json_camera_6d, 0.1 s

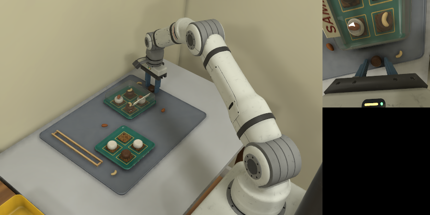R -38 -88 1562, -7 76 65, -68 -51 53, 46. Base. Camera 1774, 7 -76 -65
{"arm": {"position": [-0.038, -0.088, 1.562], "rotation": [-0.731, 0.400, -0.554, -0.679, -0.512, 0.526], "gripper": 0.046}, "base": [0.000, 0.000, 0.000]}

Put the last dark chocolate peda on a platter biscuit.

{"arm": {"position": [-0.039, -0.086, 1.563], "rotation": [-0.731, 0.399, -0.553, -0.678, -0.512, 0.527], "gripper": 0.046}, "base": [0.000, 0.000, 0.000]}
